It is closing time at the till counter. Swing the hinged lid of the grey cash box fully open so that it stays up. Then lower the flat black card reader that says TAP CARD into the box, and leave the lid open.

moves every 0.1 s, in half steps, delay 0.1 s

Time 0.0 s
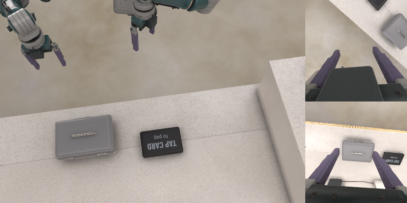C566 R403723384500600500599500514080e378686428 L485716405495600499440496420080e535682421

hold
R494504499499494502500 L510504500498496500500
R485510497499482506495e495494505 L526510498496490499500e533494509
R474520496499468515500e492490510 L550518496493484497500e551500515
R464528494496456519492e489490513 L571524496490476494500
R457532494497448523500e488498517 L583528495490472494500
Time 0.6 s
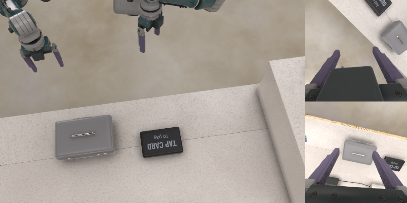C566 R399726383492600498594509533080e376685429 L493720404497600494448493415080e544683423

R500500500500500500489 L500500500500500500500
hold
hold
hold
hold
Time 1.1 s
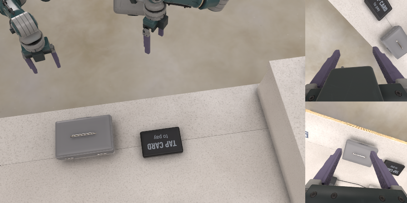C566 R399726383492600498594509533069e376684430 L494720404497600494449493415080e544682423

R500500500500498500463
R500504500499490504500
R500510500498478511500
R501516498498464517500
R503518497497452521500
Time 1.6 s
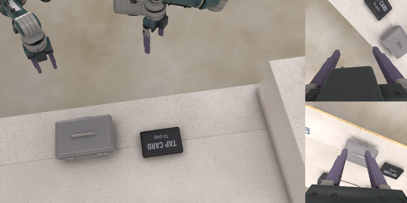C566 R399728383486599495588515545033e376685429 L493720404497600494448493415080e544682423

R503520497497446523500
R503520495497446523500
R503522495497446523500
R505520495497444523500
R505520495497446523500
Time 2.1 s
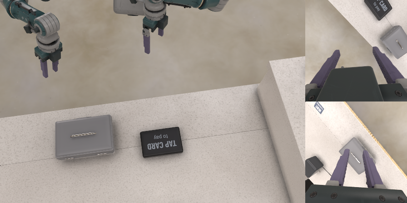C566 R400733382471594482552531579032e376687429 L493720404497600494448493415080e544682423

R505520495497446521500
R505520495497446523500
R505520495497446523500
R507520494497446523500
R507520494497446523500
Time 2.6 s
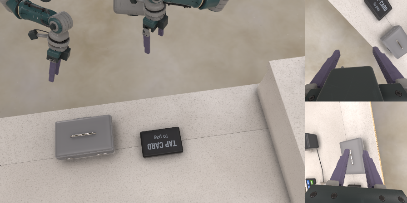C566 R401738381465587464503539592032e375689432 L493720404497600494448493415080e544682423

R509518494497446521500
R509520494497446521500
R511520495497446523500
R511520495495444524500
R511520495495444524500
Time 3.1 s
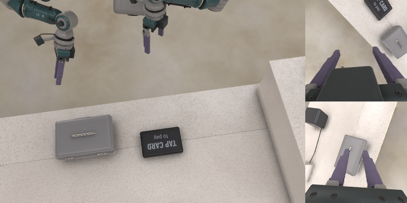C566 R404743379470578446453537580032e372691436 L493720404497600494448493415080e544682423

R509520496497446523500
R511520495497446523500
R511520495497446521500
R514520497497446521500
R514520497497446523500
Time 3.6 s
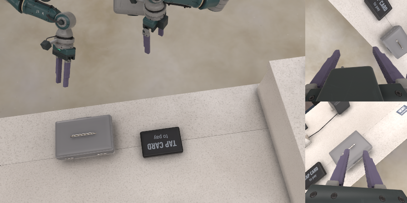C566 R406748378484572432415525547032e369691444 L493720404497600494448493415080e544682423

R514522499497444523500
R512522499495446524500
R512522499495446524500
R514520499497448521500
R510516500498456517500
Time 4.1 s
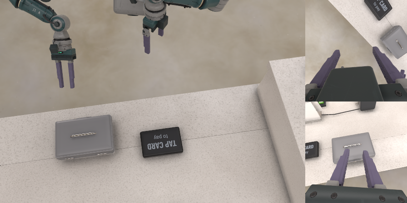C566 R410754378503568427400506502032e366689450 L493720404497600494448493415080e544682423

R508512500499468513500
R504506501499482506500
hold
R500500500
R500500500500500500500
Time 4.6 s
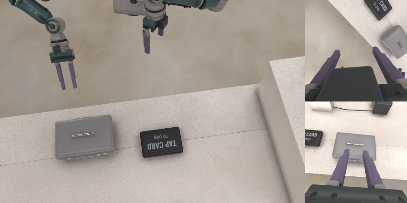C566 R411755378510568427401500486032e366688451 L493720404497600494448493415080e544682423

hold
R500502500 L500502500
R500510500e500512498 L500510500e500510500
R500522500e500524498 L500522500e500524500
R500534500e500536500 L500534500e500536500
R500544500e501542498 L500544500e500544500
R500554500e503548493 L500554500e502548501
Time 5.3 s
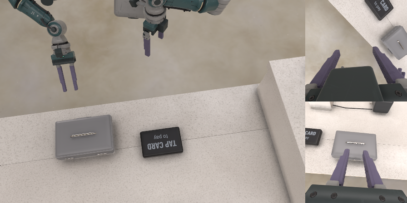C566 R411762378510568428401500486032e366695451 L493726404497600494448493415080e544689423

R500552500e501546496 L500552500e502548501
R500548500e501546498 L500548500e500546500
R500544500e500544500 L500542500e500544500
R500544500e500544498 L500544500e500544500
R500540500e500542500 L500540500e500542500
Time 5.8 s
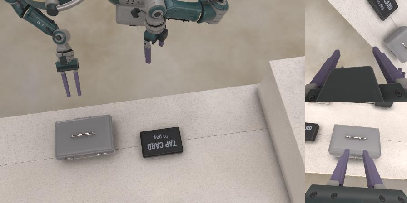C566 R411774378510568428401500486032e366706450 L493738404497600494448493415080e544701423

R500542500e500544500 L500544500e500542500
R500544500e500546500 L500544500e500544500
R500546500e500546500 L500546500e500546500
R500546500e500546500 L500546500e500546500
R500546500e500546500 L500546500e500546500
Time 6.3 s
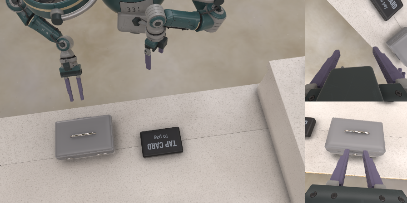C566 R411786378510568427401500486032e366718450 L493750404497600494448493415080e544712423

R500544500e500546500 L500544500e500544500
R500546500e500546500 L500544500e500546500
R500546500e500546500 L500544500e500544500
R500548500e500548500 L500548500e500548500
R500546500e500548500 L500548500e500548500
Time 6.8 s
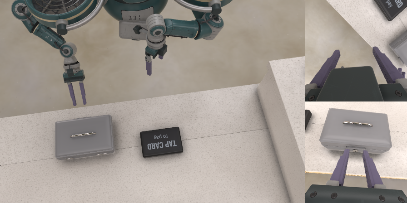C566 R411797378510568427401500486032e366729450 L493761404497600494448493415080e544724423

R500542500e499546502 L500542500e498546500
R500532500e499542504 L500532500e498538499
R500522500e499528504 L500520500e498524499
R500508500 L500508500
hold
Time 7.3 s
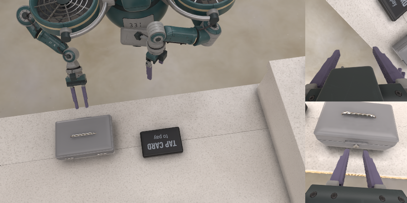C566 R411804378510568427401500486032e366737451 L493768404497600494448493415080e544731423

hold
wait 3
L500502500
L500504498501498504500
L501506496500496508500e509518504
L503508493501492512500
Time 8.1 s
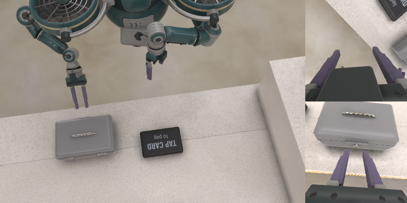C566 R411804378510568428401500486032e366737451 L493769404495600494449493414080e545733424

L504510491499490515500e514532507
L505512488500486516500e517542510
L511518485500482518500e522550515
L518522481499478521500e528554522
L526524479499474523500e529558528
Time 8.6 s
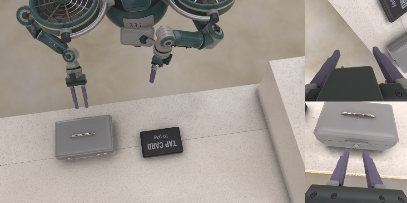C566 R411805378510568428401500486032e366738451 L495772401482598493461486409080e550743427

L536526479499468521500e531562536
L548532478498464519500e532560542
L560536477497460515500e534560549
L573540480497458513500e534558558
L587544486498454509500e534552564
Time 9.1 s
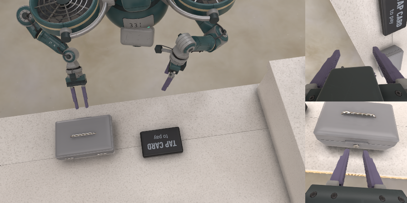C566 R411805378510568428401500486032e366737451 L507780396469594484493481402080e558758438

L603550494499450502500e534548572
L615550501497448497500e533540577
L624546512498450490500e532532581
L630542520498450484500e531520579
L637536531497452480500e529512579
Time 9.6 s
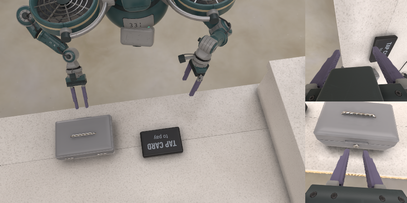C566 R411804378510568428401500486032e366737451 L534791396479593470534478409080e567768458

L637526539498456476500e527504578
L636516546499458469500e526494574
L627504548498464467500e522486567
L619494550498468467500e521482561
L610484550498472466500
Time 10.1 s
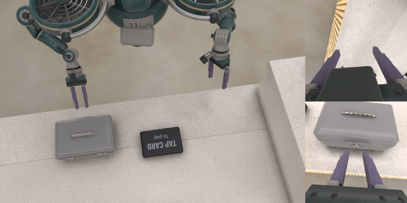C566 R411804378510568428401500486032e366737451 L568796406512593465558465426080e573766476

L597476545498476466500
L583470538498482467500
L571468532499486471500e513472530
L560468527500488473500e512472524
L548470521499490478500e510474518
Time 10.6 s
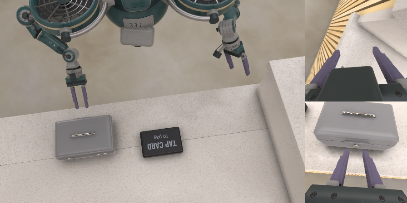C566 R411804378510568428401500486032e366737451 L590789417542585468558448437080e576760486

L537472516500494482500e508480515
L527478510499496486500e507484511
L518484508500496490500
L509492504501498494500
hold
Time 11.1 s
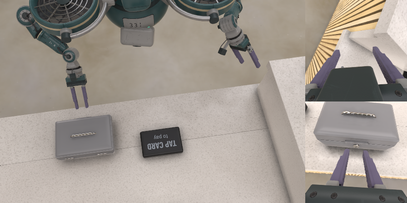C566 R411805378510568428401500486032e366737451 L598783420554578470553440440080e577757488

hold
R500518490498500500500
R501536479496500499500
R504552466494500499500
R505554460492500500500
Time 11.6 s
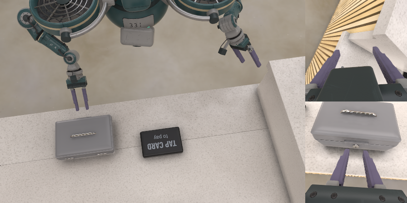C566 R411809375511567426401500486032e368741446 L598783420555578470553440440080e577756488

R506534466
R503508477
R499490488
R501484494
R500478500
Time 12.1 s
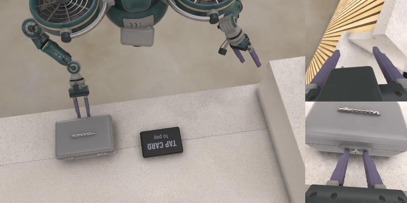C566 R412814368510564424401500486032e370743442 L598783420555578470553440440080e577756488

R500472498
R501462496500500500500
R500454492
R501444487500500500500
R502438483
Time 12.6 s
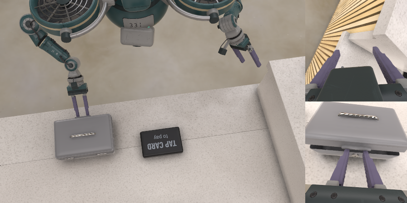C566 R412806368510565425401500486032e368740445 L598783420555578470553440440080e577756488

R503434477502500500500
R505432470
R505432462
R506434457500500502500
R507440453
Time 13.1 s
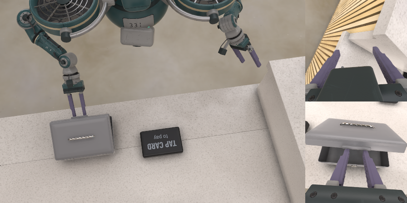C566 R413789362510566426401500486032e369736443 L598783420555578470553440440080e577756488

R506444449502500500500
R508450447502500500500
R507454445
R507460443
R507466443502500500500
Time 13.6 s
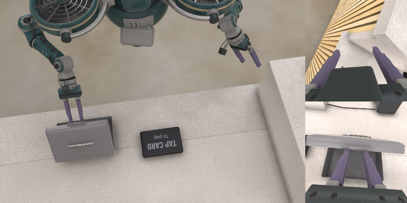C566 R415777349510568427401500486032e373734434 L598783420555578470553440440080e577756488

R509472444
R508478449
R505484452500500502500
R506486455
R505492460
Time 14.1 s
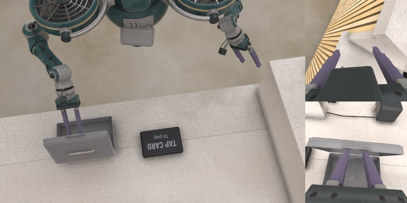C566 R417771335510569429401500486032e381732424 L598783420555578470553440440080e577756488

R504494466
R502496473
R504498481500500500500
R502498489
hold
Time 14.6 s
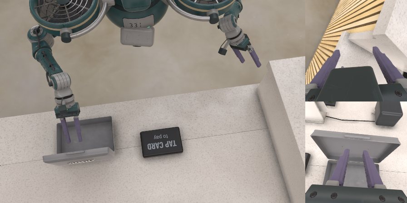C566 R418770328510570429401500486032e386732420 L598783420555578470553440440080e577756488

hold
hold
hold
R502502501501502498493
R518512514502506491500
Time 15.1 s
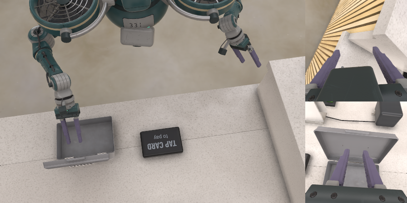C566 R418769328510570429401500486032e386732420 L598783420555578470553440440080e577756488

R540524530504510481480
R567542550507516468500
R586552560509520459483
R602556558513522458500
R612558545515522457494
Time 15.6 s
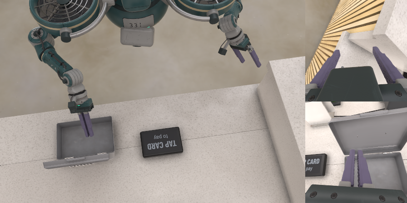C566 R435780340519570431404527501004e385737421 L598783420555578470553440440080e577756488

R617556526517522461500e549526466
R620556511520520464500e566528460
R623552498523518468500
R623552491524518470500
R622550487524516472500
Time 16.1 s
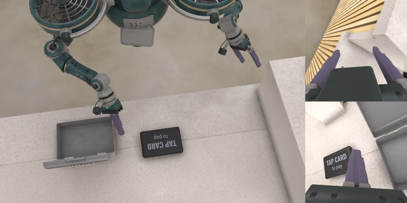C566 R465793342529574440418552524000e403745411 L598783420555578470553440440080e577756488

R620548486524516472500
R614548485523516474500
R606546487519514477500
R588548491514510482500
R571554496507506488500
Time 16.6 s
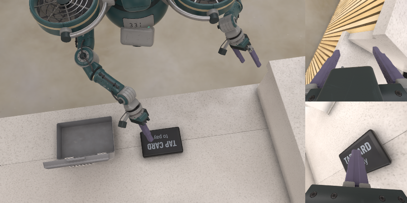C566 R493806339538578450434561544000e432751409 L598783420555578470553440440080e577756488

R547552499503504493500
R529540499
R512522497 L500500500
R506510499
hold
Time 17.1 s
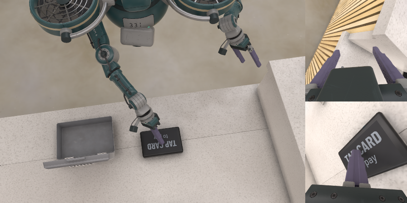C566 R500814339540577450436562545000e446753414 L598783420555578470553440440080e577756488

hold
hold
R498508500
R499514502500500502500
R499512502
hold
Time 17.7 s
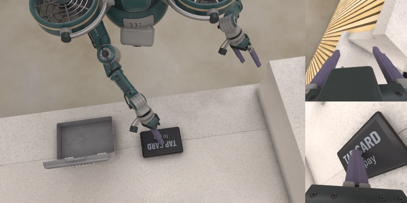C566 R500816340539577450436562546000e449753415 L598783420555578470553440440080e577756488

hold
hold
R500504508500498500500
R497506523500496500500
R493508547500494500500
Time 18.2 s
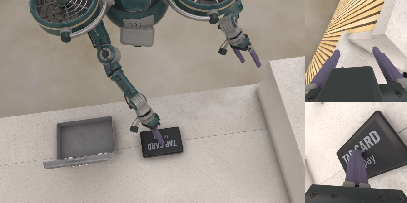C566 R500816341540577450436562544000e443755413 L598783420555578470553440440080e577756488

R489510566502492500500
R488510579502490501500
R487510583502490501500
R489510585502488501500
R488512581502488501500
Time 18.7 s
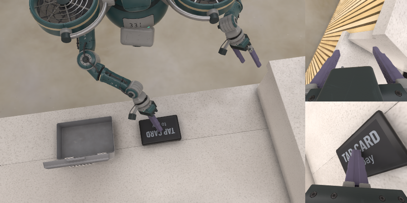C566 R498816358544576453433563539000e423760412 L598783420555578470553440440080e577756488

R488512581502488501500
R489512583504490501500
R487512585505488503500
R487512583503488503500
R487512583503488503500
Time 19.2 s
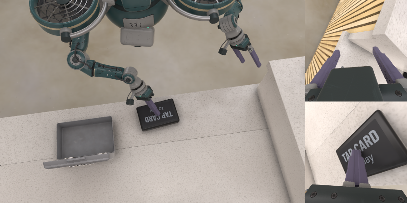C566 R495816377549576457429563532000e412763415 L598783419555578470553440440080e577756488

R489512585502488501500
R489512575503490503500
R492512562505492503500
R493512541
hold
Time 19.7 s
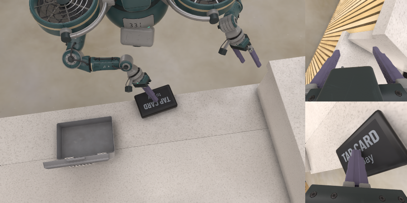C566 R493816392552576461427563527000e407766418 L598783420555578470553440440080e577756488

hold
R497510507
R497502507
R497492507500500500500
R496478507493506489500
R494466510486514477510
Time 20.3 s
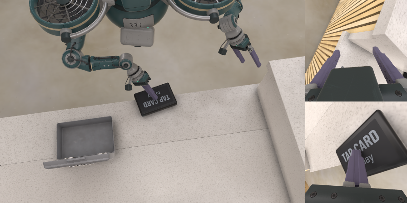C566 R493815394552576461428563527000e406766419 L598783420555578470553440440080e577756488

R489470521482520467506
R485476532477522462510
R480486546474520459500
R478494557473518457516
R478504557474520459500
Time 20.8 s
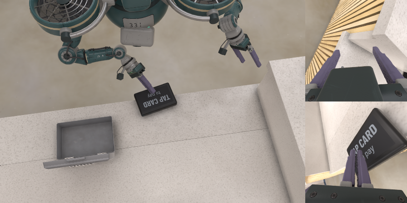C566 R489809401563550440455586524012e395778438 L598783420555578470553440440080e577756488

R480510554473524463521
R486522546474530467500
R492534535477536471526e550544579
R497542521478540475500
R499542515478540476514
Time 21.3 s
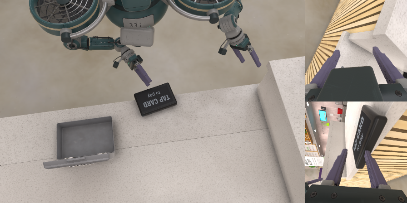C566 R485814412554517418486598511051e402789461 L598783420555578470553440440080e577756488

R499538504483534481500
R501530494489526486500
R497518488492516494500
hold
hold
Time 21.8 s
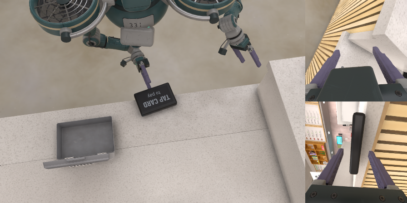C566 R486822412535500406500600500060e417793466 L598783420555578470553440440080e577756488

R500502500
hold
hold
R503500493500500502497
R505500486500500500494
R509498479
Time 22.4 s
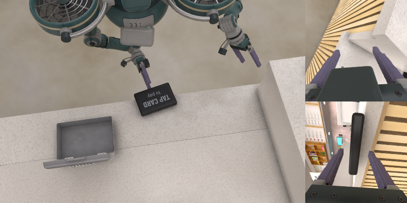C566 R486822412535501406499600500060e418793465 L598783420555578470553440440080e577756488

R510498475500500500491
R512498471
R512498471500502500500
R509498477
R506498484500500500460
